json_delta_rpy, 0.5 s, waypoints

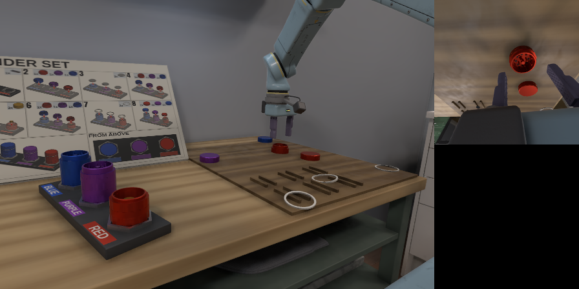R 674 -137 65, 0 1 -100, 15 -99 -1, 62. Base. Camera 73 430 206, 83 -51 -21, -52 -85 2

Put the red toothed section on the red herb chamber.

{"arm": {"position": {"x": -2.3, "y": -4.5, "z": -36.4}, "rotation": {"roll": 0.0, "pitch": -0.2, "yaw": 0.8}}}
